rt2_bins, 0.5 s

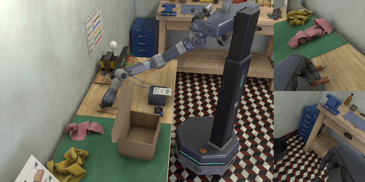R 451 -299 194, 13 17 -98, 78 -62 -1, 9, tips 18 30 107, 18 64 108, 6 43 74, -10 40 66, -22 40 59. L 365 794 15, 37 21 -91, 51 -86 0, 1, tips 18 -34 106, 18 -57 108, 7 -44 67, -10 -40 60, -21 -40 55. Base. Camera -757 1614 1089, 58 -58 -57, -72 -70 -1

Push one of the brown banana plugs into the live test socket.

0 128 128 128 128 128 128 230 128 128 128 128 128 128 128 128 128 128 128 128 128 128 128 128 66 158 112 121 134 255 128 128 127 128 129 127 128 127 128 127 127 127 128 127 126 128 128 128
